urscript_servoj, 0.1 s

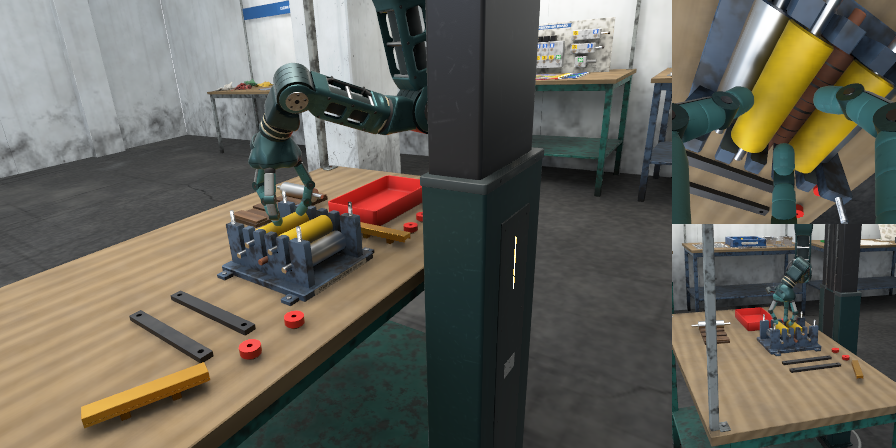R joints -66 -20 133 -36 -92 -123, 221 156 112, 0 0 -100, -100 -1 0, 52, tips 0 -34 152, 29 17 153, -30 18 153. Torso joints 823. Base. Camera -448 728 411, 64 -68 -36, -75 -65 -9
servoj([-1.1485, -0.3539, 2.3152, -0.6233, -1.6104, -2.1454])
rq_move(165)
set_thumb([0.000, -0.034, 0.152])
set_index([0.029, 0.017, 0.153])
set_middle([-0.030, 0.018, 0.153])
set_torso([0.823])
set_base([0.000, 0.000, 0.0000])

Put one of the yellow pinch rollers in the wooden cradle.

servoj([-1.1486, -0.3530, 2.3145, -0.6233, -1.6108, -2.1456])
rq_move(162)
set_thumb([0.000, -0.037, 0.152])
set_index([0.032, 0.018, 0.153])
set_middle([-0.032, 0.019, 0.153])
